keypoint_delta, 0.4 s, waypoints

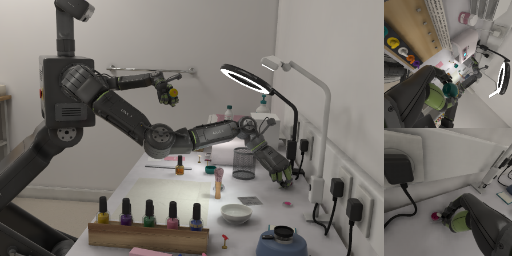R 318 438 1230, 31 92 22, 58 0 -82, 1, tips 15 39 124, 23 55 126, 7 56 125, -10 41 57, -21 41 52. L -78 214 1726, 21 -25 -95, -31 -94 18, 34, tips 15 -22 124, 25 -70 126, 7 -70 125, -10 -43 56, -22 -42 51. Base. Camera 455, 1 21 98, 100 -3 0

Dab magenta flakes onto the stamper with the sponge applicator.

R500488500503500495498500503t503522491i497487495m499491496r499502499l500501499 L500500500505514497496486502t503470490i498516496m499515494r500500500l501500500 B500500500
